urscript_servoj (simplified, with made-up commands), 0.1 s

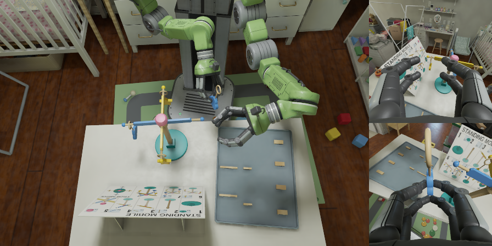R joints -57 -29 56 97 0 -96 131, 430 122 260, 74 26 -62, 51 -82 26, 6, tips 18 -11 146, 18 10 146, -18 3 143, -18 -7 143. L joints 25 12 50 60 119 -125 77, 614 180 396, 38 -87 -31, -91 -42 5, 42, tips 19 29 147, 18 -29 147, -18 -29 147, -18 29 147. Torso joints 787. Base. Camera 940 186 1201, -38 -14 -91, -20 98 -7
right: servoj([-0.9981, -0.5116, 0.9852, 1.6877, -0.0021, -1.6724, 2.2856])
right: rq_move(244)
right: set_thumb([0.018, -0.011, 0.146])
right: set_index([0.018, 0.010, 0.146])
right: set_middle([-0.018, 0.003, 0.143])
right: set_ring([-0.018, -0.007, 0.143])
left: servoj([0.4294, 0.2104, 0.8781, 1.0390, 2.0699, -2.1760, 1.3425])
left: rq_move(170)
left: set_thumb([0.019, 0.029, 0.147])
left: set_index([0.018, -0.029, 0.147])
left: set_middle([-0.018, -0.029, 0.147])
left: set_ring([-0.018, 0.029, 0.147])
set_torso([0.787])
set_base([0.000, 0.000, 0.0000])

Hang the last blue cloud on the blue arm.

right: servoj([-0.9446, -0.3350, 0.9524, 1.4714, 0.0190, -1.6862, 2.5386])
right: rq_move(255)
right: set_thumb([0.018, 0.010, 0.135])
right: set_index([0.020, -0.021, 0.128])
right: set_middle([-0.018, -0.020, 0.129])
right: set_ring([-0.018, 0.016, 0.130])
left: servoj([0.4291, 0.2099, 0.8788, 1.0395, 2.0706, -2.1765, 1.3433])
left: set_middle([-0.018, -0.029, 0.146])
set_base([0.000, 0.000, 0.0004])
